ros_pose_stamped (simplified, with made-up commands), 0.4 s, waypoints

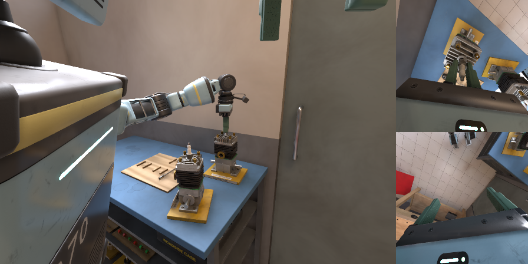R 358 -75 533, 0 0 -100, 0 100 0, 110. L 473 575 234, 0 0 -100, -39 -92 0, 20. Base. Camera 236 -255 489, 12 95 -30, 99 -14 -4
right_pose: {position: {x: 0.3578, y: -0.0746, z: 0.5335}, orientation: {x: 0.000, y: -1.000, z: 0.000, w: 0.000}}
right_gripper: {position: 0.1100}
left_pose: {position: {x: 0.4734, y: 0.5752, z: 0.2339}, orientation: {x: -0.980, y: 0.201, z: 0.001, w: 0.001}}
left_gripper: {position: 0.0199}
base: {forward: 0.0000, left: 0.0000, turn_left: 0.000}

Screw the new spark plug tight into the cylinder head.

right_pose: {position: {x: 0.3578, y: -0.0747, z: 0.5334}, orientation: {x: 0.000, y: -1.000, z: 0.000, w: 0.000}}
left_pose: {position: {x: 0.4731, y: 0.5754, z: 0.2304}, orientation: {x: -0.979, y: 0.201, z: 0.001, w: 0.001}}
left_gripper: {position: 0.0005}
